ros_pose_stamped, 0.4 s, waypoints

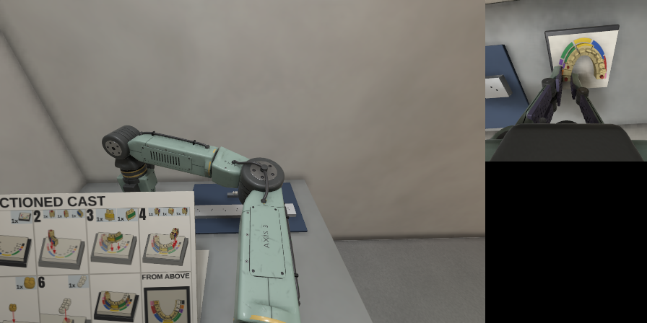R 636 373 49, 0 0 -100, -7 100 0, 14. Base. Camera 244 12 518, 83 12 -54, 14 -99 0
pose: {position: {x: 0.6361, y: 0.3728, z: 0.0491}, orientation: {x: -0.035, y: 0.999, z: -0.001, w: 0.000}}
gripper: {position: 0.0138}
base: {forward: 0.0000, left: 0.0000, turn_left: 0.000}

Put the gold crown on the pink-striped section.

pose: {position: {x: 0.6360, y: 0.3728, z: 0.0497}, orientation: {x: -0.035, y: 0.999, z: -0.001, w: 0.000}}
gripper: {position: 0.0241}
base: {forward: -0.0007, left: 0.0001, turn_left: 0.000}
